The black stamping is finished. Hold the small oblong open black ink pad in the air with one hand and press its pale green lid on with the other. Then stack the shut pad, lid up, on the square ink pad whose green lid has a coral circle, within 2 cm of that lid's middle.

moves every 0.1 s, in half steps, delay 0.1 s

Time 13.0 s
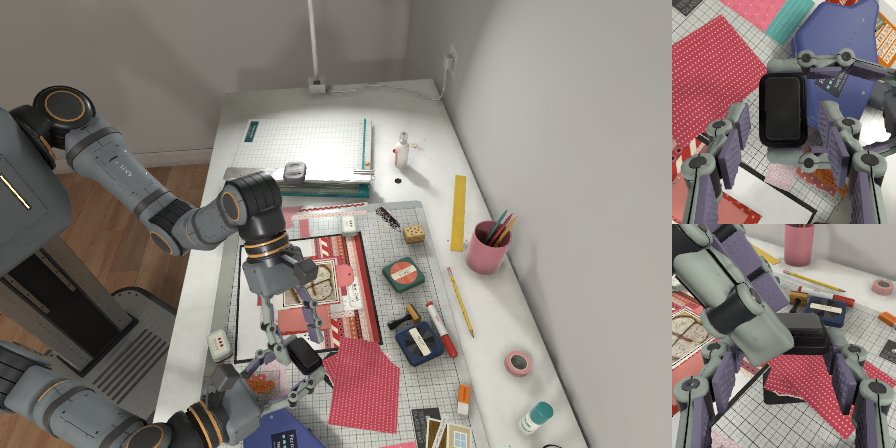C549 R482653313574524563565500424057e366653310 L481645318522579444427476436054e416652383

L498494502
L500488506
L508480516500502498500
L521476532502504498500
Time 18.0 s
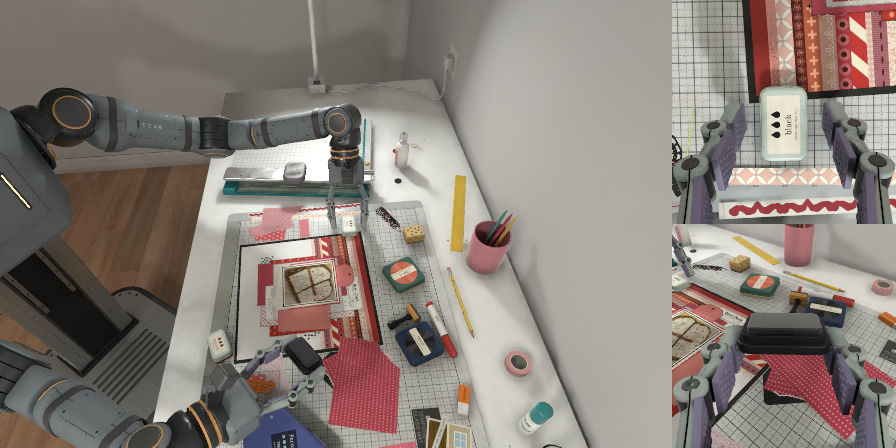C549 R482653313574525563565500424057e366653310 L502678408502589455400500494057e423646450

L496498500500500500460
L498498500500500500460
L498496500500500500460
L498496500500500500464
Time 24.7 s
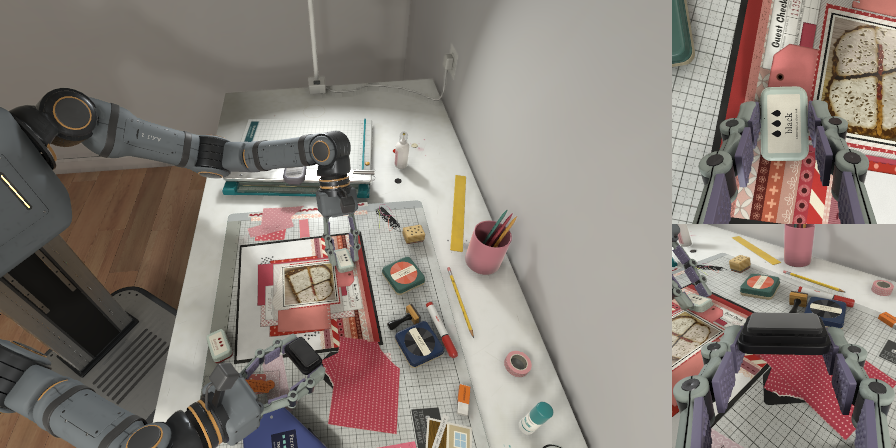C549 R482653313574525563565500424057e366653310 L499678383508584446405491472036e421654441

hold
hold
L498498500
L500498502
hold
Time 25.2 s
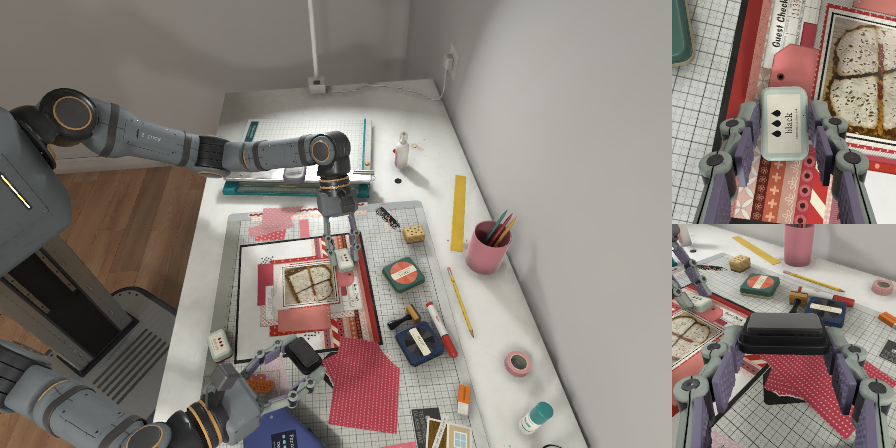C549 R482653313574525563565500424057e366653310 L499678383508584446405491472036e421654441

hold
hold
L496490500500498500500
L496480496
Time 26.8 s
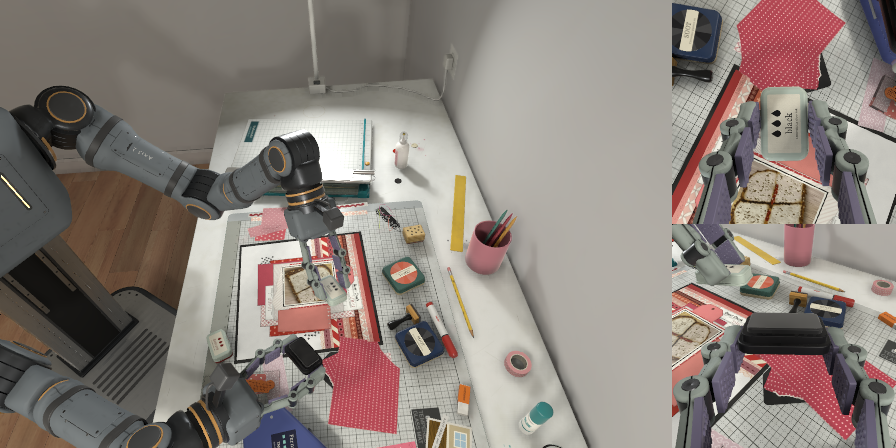C549 R482653313574525563565500424057e366653310 L493648344523581447416488447036e425653408

L470444385496478500500
L464456397496482500500
L460474415496486500500
L461490435
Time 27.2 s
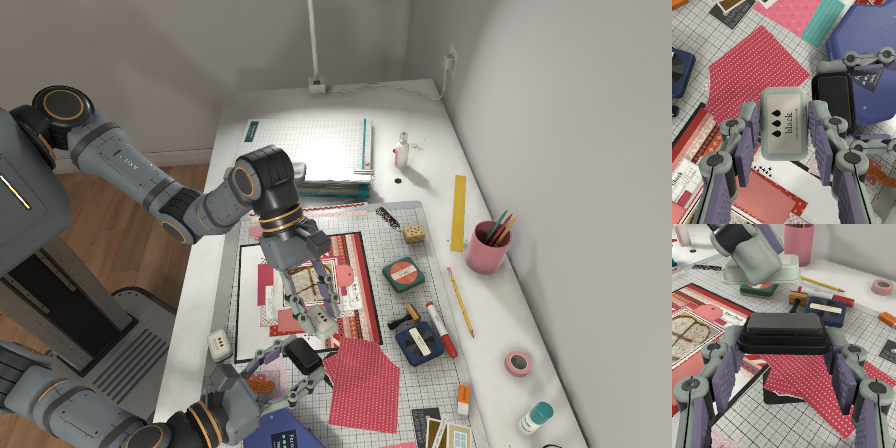C549 R482653313574524563565500424057e366653310 L488639325529581448423487437036e421648388

L467500457498496498500
L475504475
L484504486
hold
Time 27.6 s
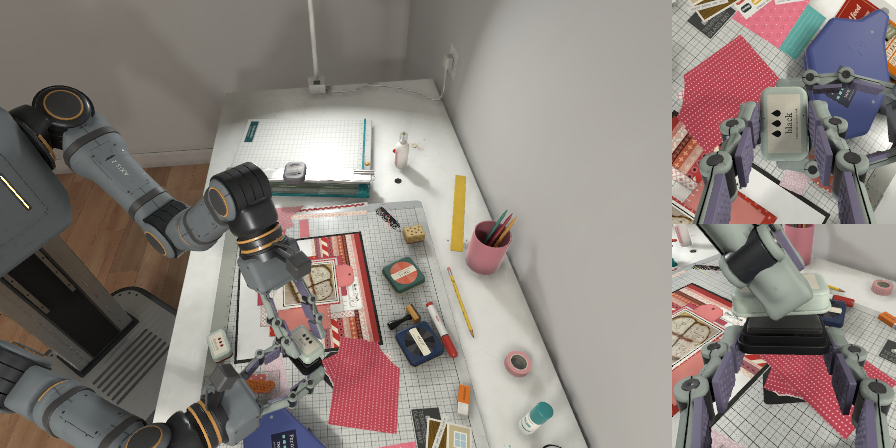C549 R482653313574524563565500424057e366653310 L484639317531580448425487435036e416648380

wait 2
L498498502
hold
L498500500
L496506498500500502500
L496512498
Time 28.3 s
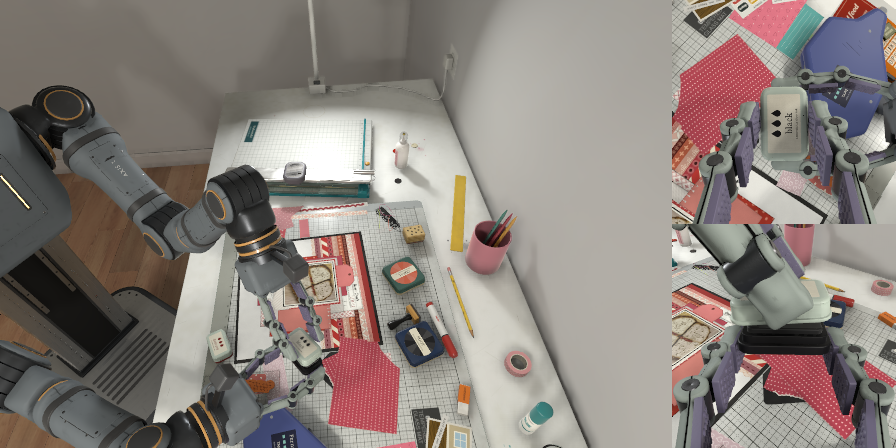C549 R482653313574524563565500424057e366653310 L483640316531580448425487435036e415649379

L496512498
L498510498
L504504498
L506504500
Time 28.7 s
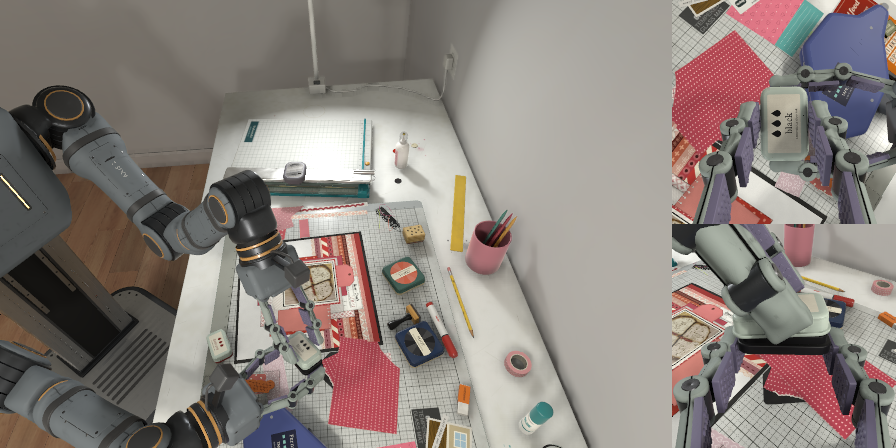C549 R482653313574524563565500424057e366653310 L483642316530580448425486435036e415650379

hold
L500502502500500502500
L500502500500500506500
L500504500498502512500
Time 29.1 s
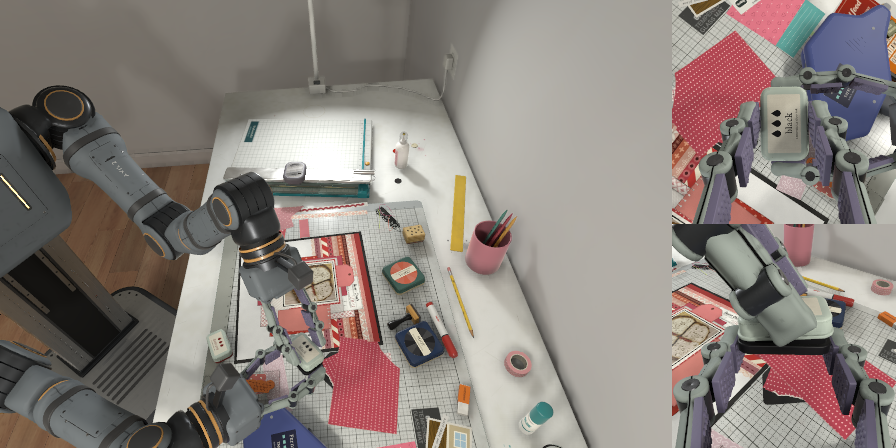C549 R482653313574525563565500424057e366653310 L484643316529580448425486435036e415649379

L500506500498502516500
L498506500498502516500
L496508500
L494508500500500506500
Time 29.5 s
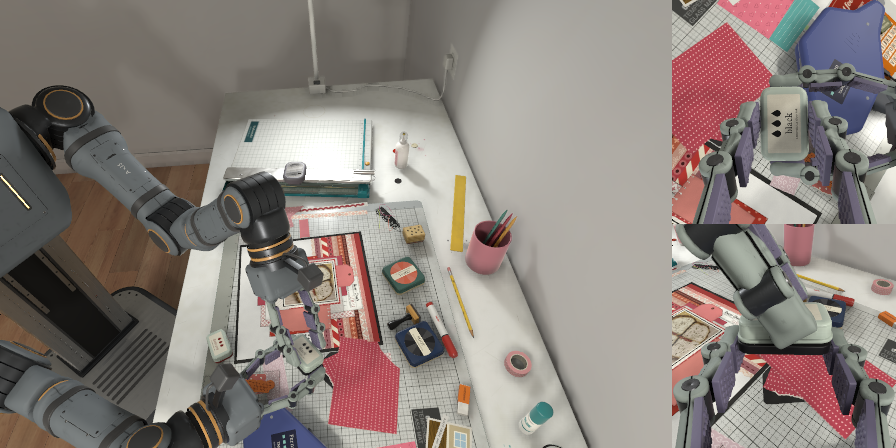C549 R482653313574525563565500424057e366653310 L484644316522582447426479436036e418647381

L494512498500500502500
L494514498
L494516498
L494516498
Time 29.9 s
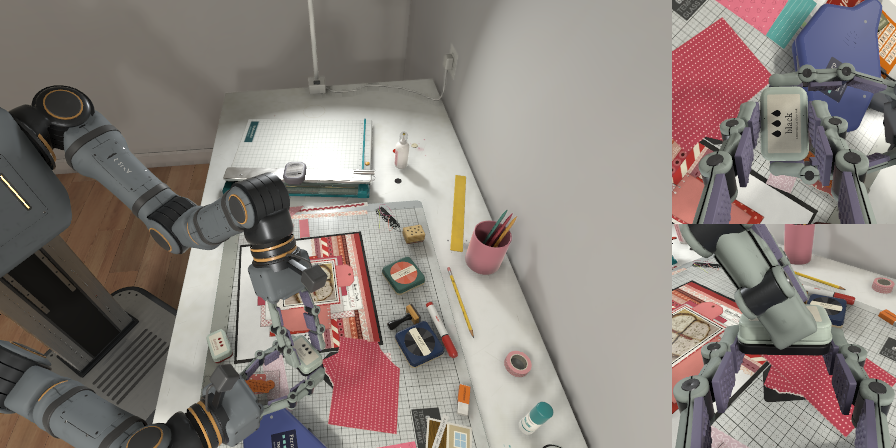C549 R481653313573525563565500424057e366653310 L484644316520582447426477436036e418647381

L494516498
L494512498
L496504500
L498496502
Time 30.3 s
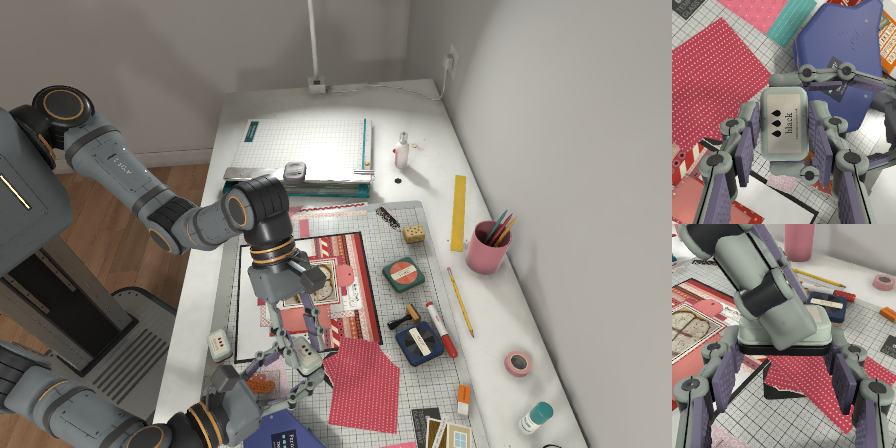C549 R481654313573526563565500424057e366653310 L483645316521582447426477436036e417648381

L498490502
L498490502
hold
hold
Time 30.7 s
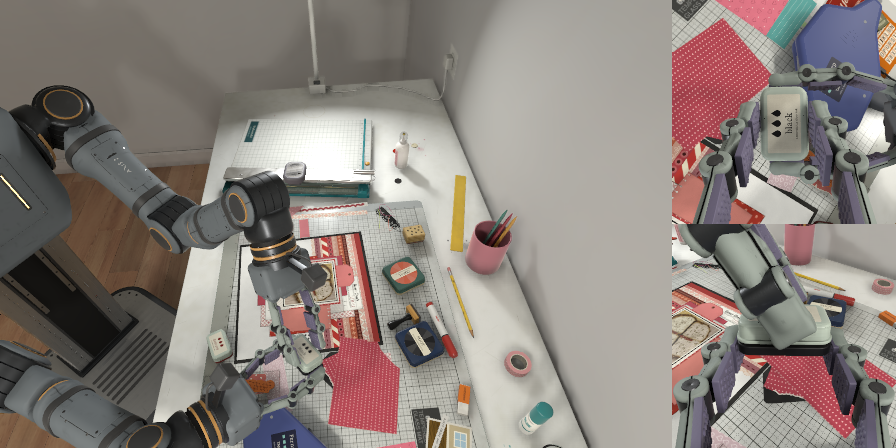C549 R482653313573525563565500424057e366653310 L484644316520582447426477436036e418647381

L498498500
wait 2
L496504500
L496510498500500498500
L494516498
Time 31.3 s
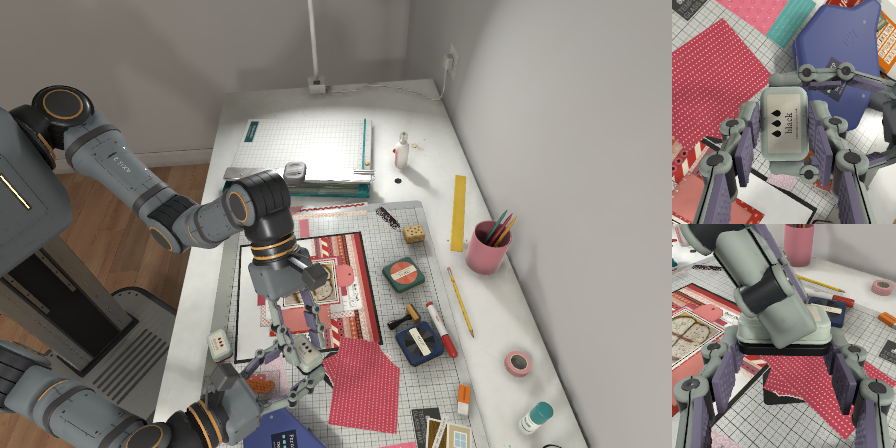C549 R482653313574525563565500424057e366653310 L484643316520582447426477436036e418646381

L494520498
L492522496
L492524496
L492526496
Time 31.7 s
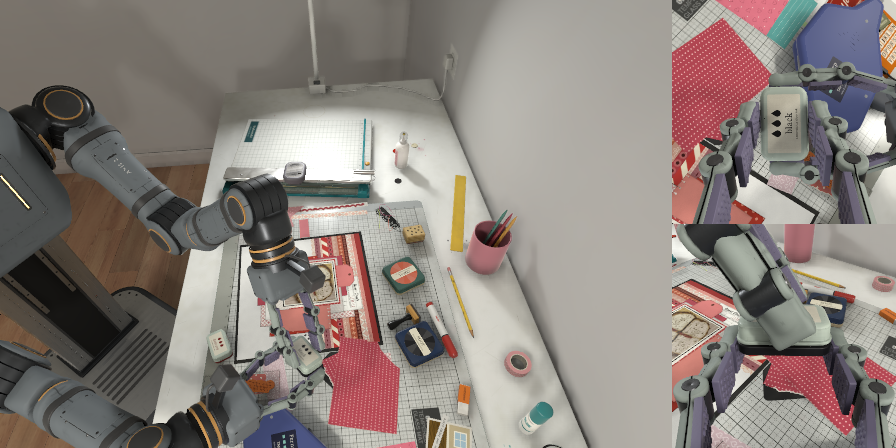C549 R481654313573526563565500424057e366653310 L483645316521582447426478436036e417648381

L494526496
hold
hold
hold
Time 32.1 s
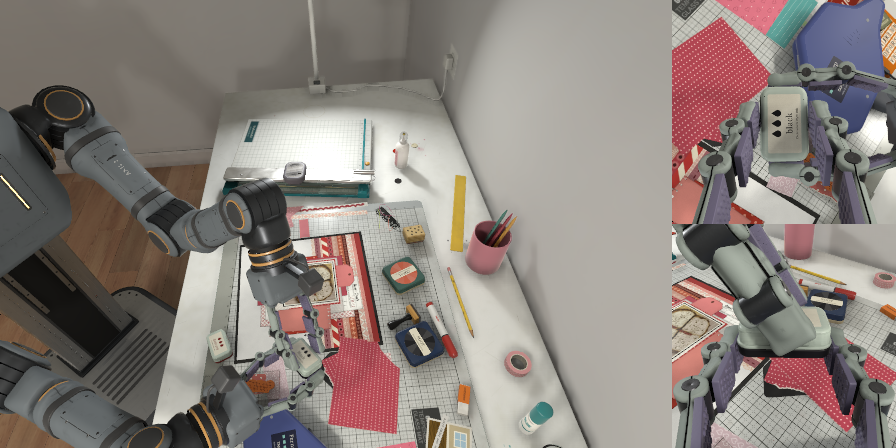C549 R481655313573527563565501424057e366653310 L483646315522581446426478436036e416649381

L496510500
L496504500
L498496502
L500492502
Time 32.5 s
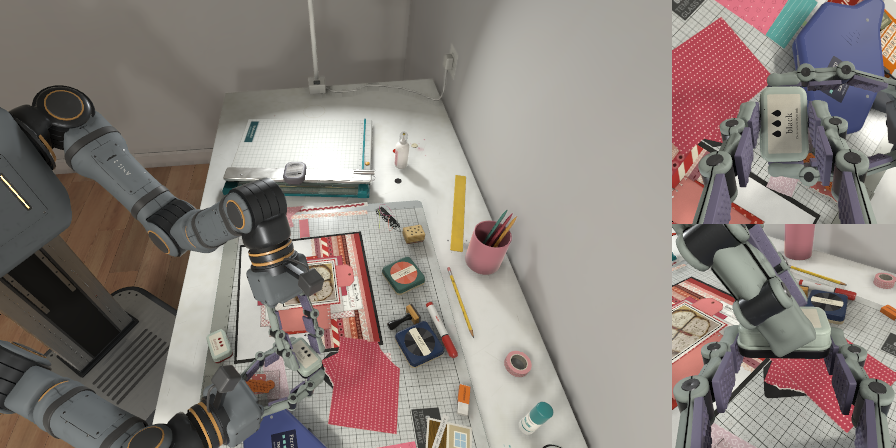C549 R481654313573526563565501424057e366653310 L483646315522582446426478436036e417649381

L500490502
L500488502
L500490502
hold
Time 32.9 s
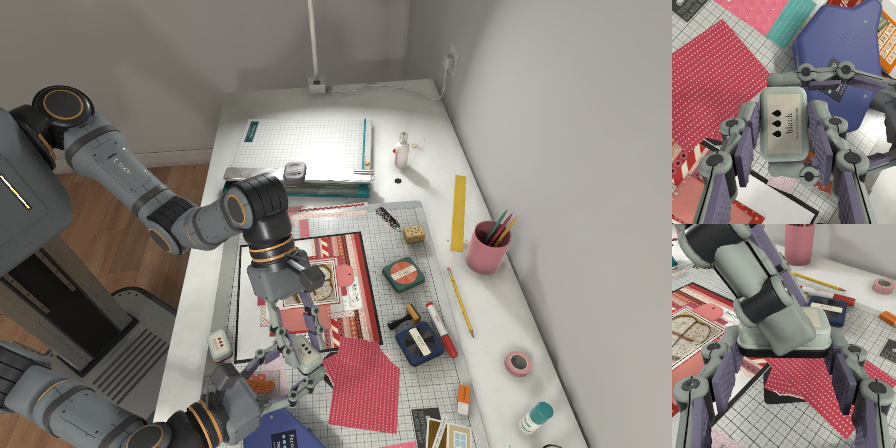C549 R482652313573525563565501424057e366653310 L483644316521582447426478437036e418647381

hold
hold
R496502500500500500521 L498496502
hold
hold
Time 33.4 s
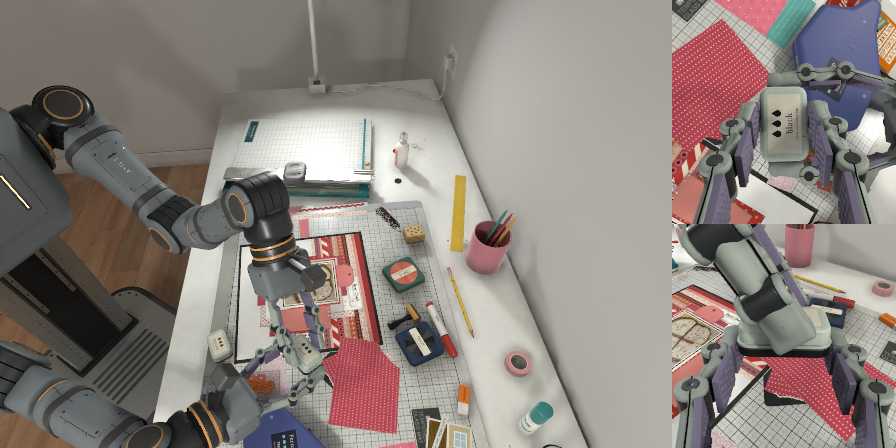C549 R482652313573524564565501424057e367653310 L484644316520582447426477437036e418647381

hold
hold
hold
L500496502
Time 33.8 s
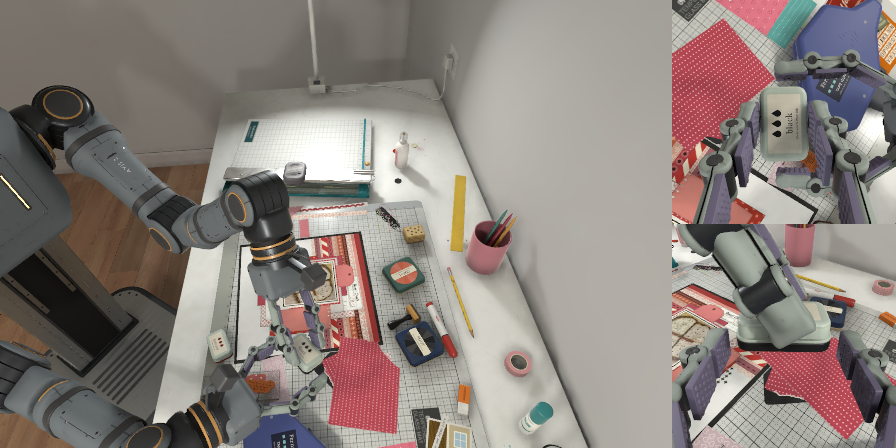C549 R482653313573524563565501424078e366653310 L484643316521582447426477436036e418647381

L506494508
L520490520
L537490535502498498500
L553496553502494498500
L568506571504490496500
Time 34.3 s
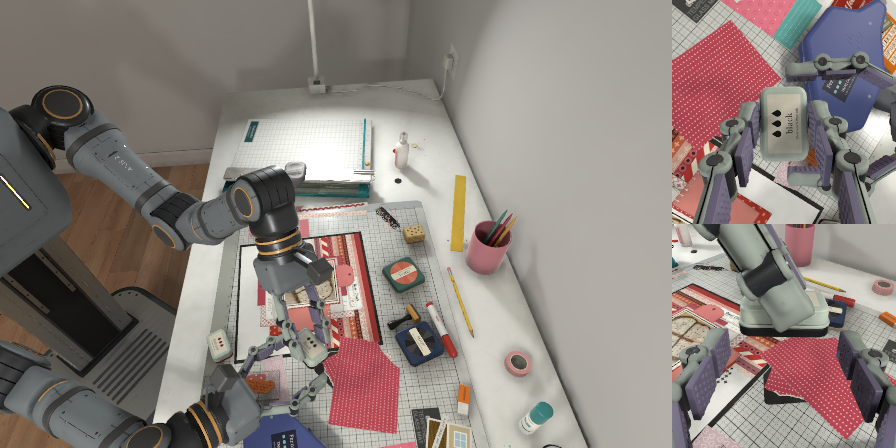C549 R482653313573524563565501424078e366653310 L487643318521582447426478436036e420645383

L576520586506486494500
L582530596506484492500
L580540600508482492500
L578544602508482492500
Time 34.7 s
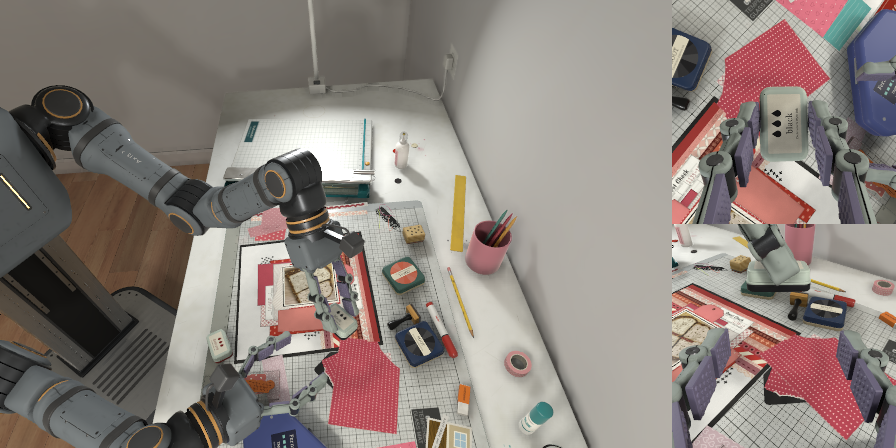C549 R482653313573524563565501424078e366653310 L499645331526583451430481431036e426645392

L576546602510482492500
L576544602508482492500
L576546602508482492500
L576546600508482490500
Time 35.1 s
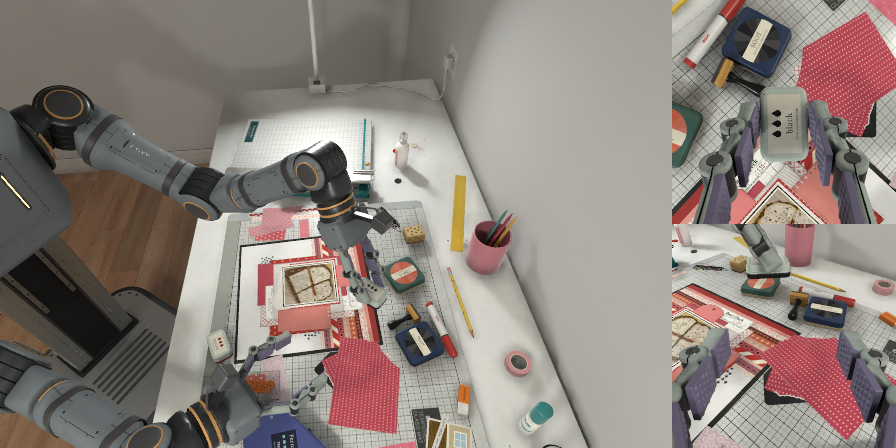C549 R482653313573524563565501424078e366653310 L512653349534584458437487424036e429646402

L570548593508484492500
L560552583506486492500
L547554565506490494500
L533554547504494496500
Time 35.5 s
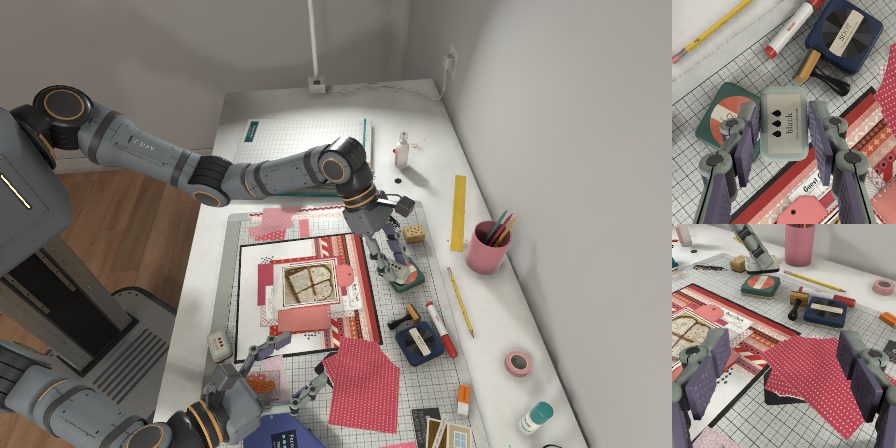C549 R482653313573524563565501424078e366653310 L525662365541584465444493418036e431645411

L521546530
L510538516
L504524508
L500514502
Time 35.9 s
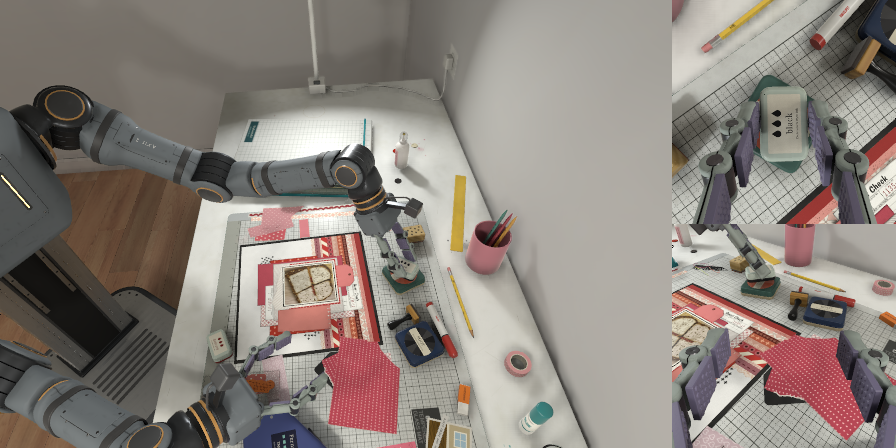C549 R482653313573524563565501424078e366653310 L530670371543584467446495416036e431646414

L498506500
hold
hold
hold
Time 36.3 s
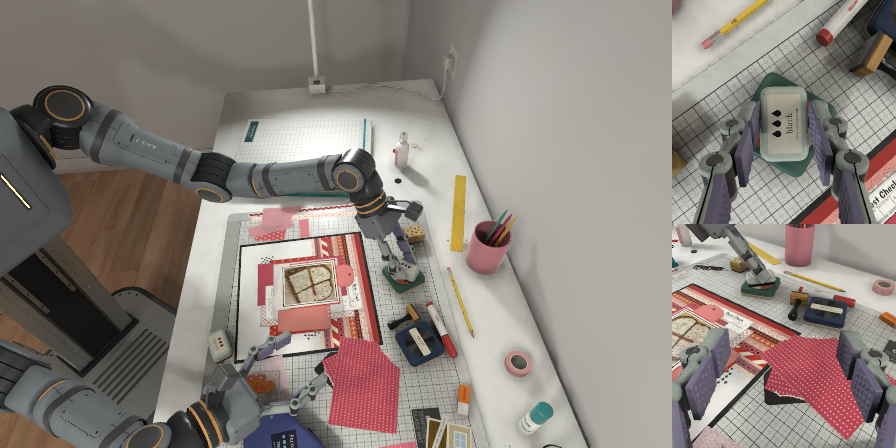C549 R482653313573524563565501424078e366653310 L530673372543584467446495416036e430647414

L496498500
L496498500500500500521
hold
hold
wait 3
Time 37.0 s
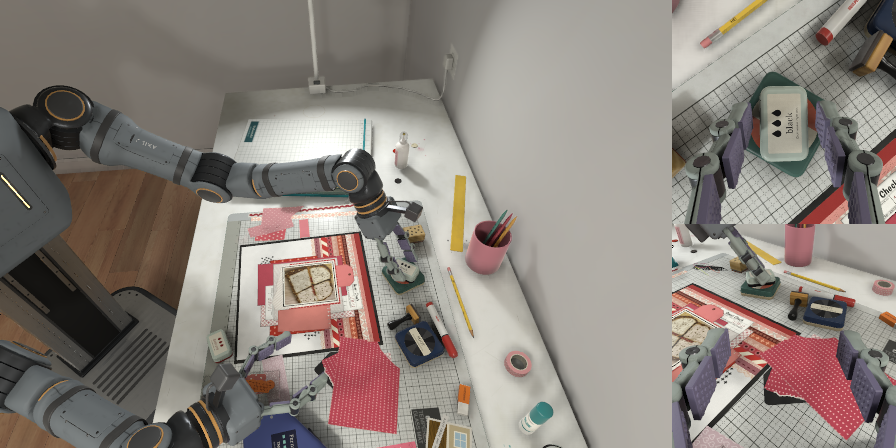C549 R482653313573524563565501424078e366653310 L530673372543584467446495416054e430647414

L496492502
L492486504
L482474510
L470458519
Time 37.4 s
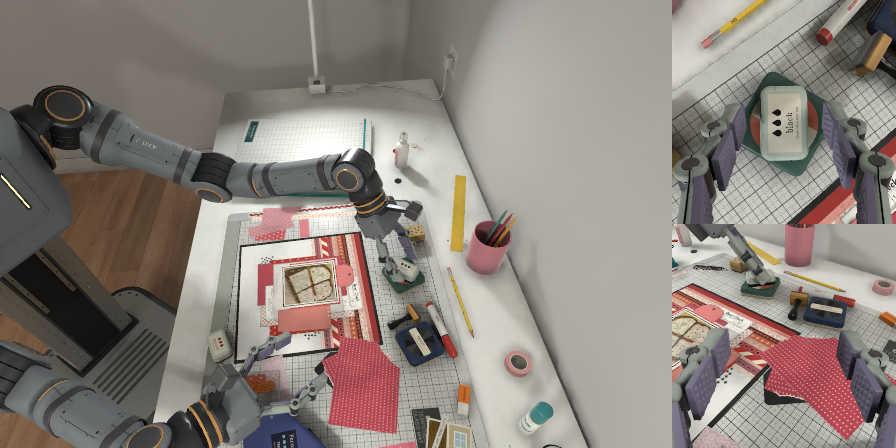C549 R482653313573524563565501424078e366653310 L530672372543584467446495416057e430647414

L461444527
L455438531
L457442531
L463454525
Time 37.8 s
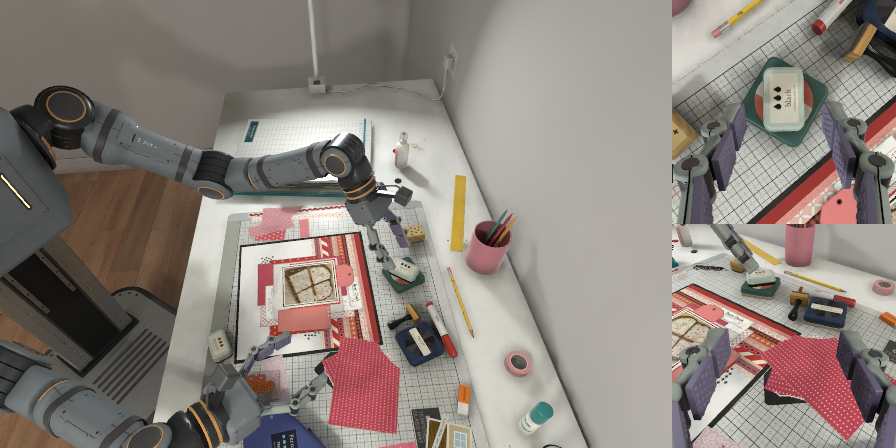C549 R482653313573524563565501424078e366653310 L524665376544584467446495416057e429649420

L474468517
L484484508
hold
hold
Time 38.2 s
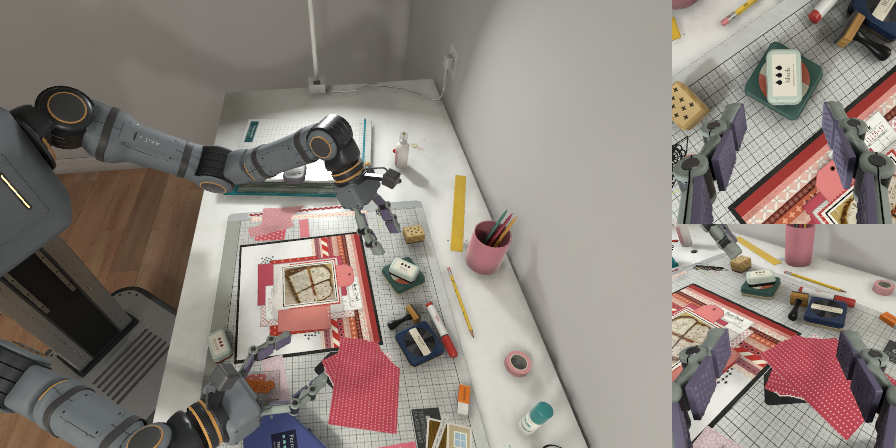C549 R482653313573524563565501424078e366653310 L520659379544584467446495416057e428650425

hold
hold
hold
hold
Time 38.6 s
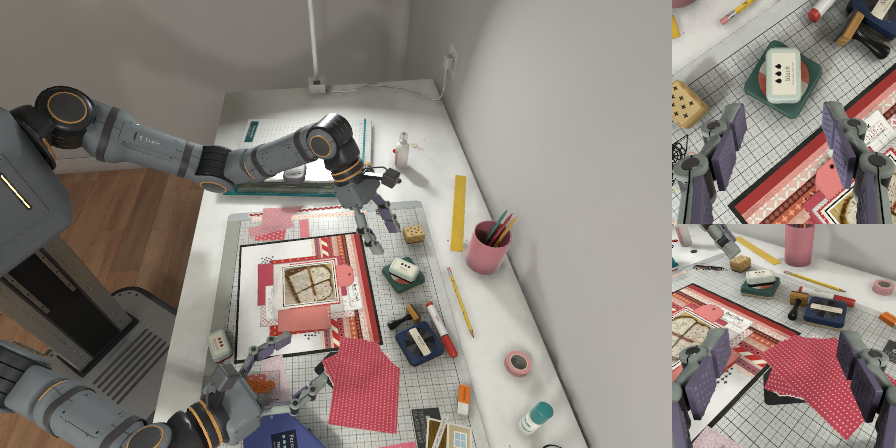C549 R482653313573524563565501424078e366653310 L520659379543584467446495416057e428650425

hold
hold
hold
hold
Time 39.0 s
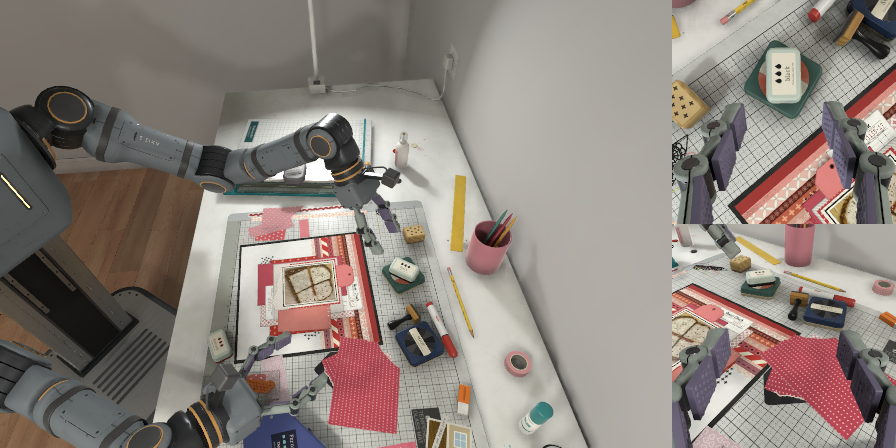C549 R482653313573524563565501424078e366653310 L520659379543584467446495416057e428650425

done
